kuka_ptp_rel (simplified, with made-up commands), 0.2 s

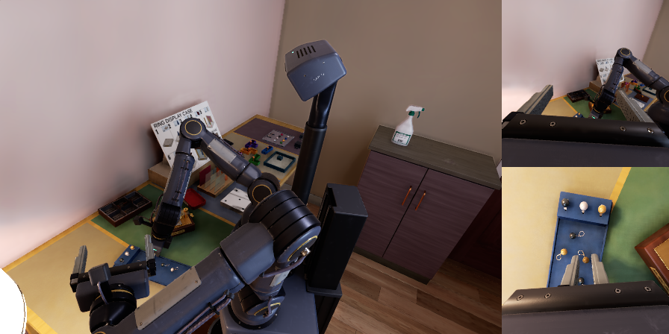R joints 8 60 40 115 -98 56 96, 443 -39 894, 32 1 -95, 4 -100 1, 20. L joints 26 -2 -15 107 64 98 61, 369 267 1294, 41 -91 -7, -91 -41 0, 110. Torso joints 585. Base. Camera 112 656 1779, 1 -84 -54, -99 -7 10

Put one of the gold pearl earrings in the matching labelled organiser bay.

R: PTP_REL {A1 -0.09, A2 1.75, A3 -1.45, A4 -0.29, A5 -2.41, A6 -0.64, A7 1.52}
